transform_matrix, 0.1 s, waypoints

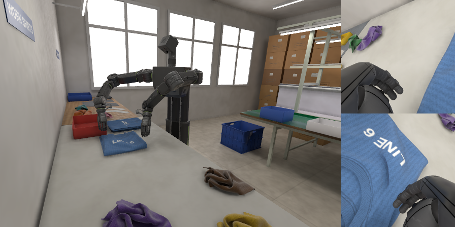R 432 -370 98, -14 -20 -97, 56 79 -24, 39, tips 13 14 105, 18 65 105, 4 65 105, -10 66 102, -23 67 92. L 410 -29 105, -1 0 -100, -91 -41 1, 39, tips 13 -14 104, 18 -65 105, 3 -65 105, -11 -66 102, -23 -67 92. Base. Camera 1290 575 514, -88 -41 -24, -43 90 3
right matrix: -0.816 0.562 -0.138 0.432 0.579 0.792 -0.196 -0.370 -0.001 -0.240 -0.971 0.098; gripper: 0.039; thumb: 0.013 0.014 0.105; index: 0.018 0.065 0.105; middle: 0.004 0.065 0.105; ring: -0.010 0.066 0.102; little: -0.023 0.067 0.092
left matrix: 0.405 -0.914 -0.006 0.410 -0.914 -0.405 -0.005 -0.029 0.002 0.008 -1.000 0.105; gripper: 0.039; thumb: 0.013 -0.014 0.104; index: 0.018 -0.065 0.105; middle: 0.003 -0.065 0.105; ring: -0.011 -0.066 0.102; little: -0.023 -0.067 0.092
base: 0.000 0.000 0.000

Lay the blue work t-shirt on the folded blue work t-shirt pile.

right matrix: -0.821 0.555 -0.136 0.468 0.571 0.796 -0.199 -0.323 -0.002 -0.241 -0.971 0.103; gripper: 0.038; middle: 0.004 0.064 0.105; ring: -0.010 0.065 0.102
left matrix: 0.499 -0.867 -0.018 0.416 -0.867 -0.499 -0.010 -0.028 0.000 0.021 -1.000 0.094; gripper: 0.034; thumb: 0.013 -0.020 0.104; index: 0.018 -0.062 0.105; middle: 0.003 -0.064 0.105; ring: -0.011 -0.065 0.102
base: 0.000 0.001 0.000
